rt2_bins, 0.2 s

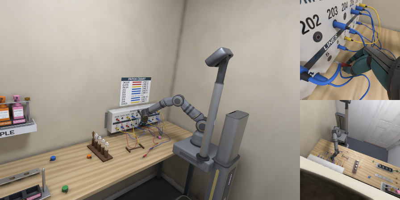R 607 146 105, 56 21 -80, -1 -97 -26, 3, tips 14 27 104, 13 49 106, 5 38 53. Base. Camera -504 1164 777, 68 -68 -26, -68 -73 11

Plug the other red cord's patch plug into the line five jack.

0 132 128 128 128 116 125 255 128 128 128 128 128 128 128 128 128 128 128 128
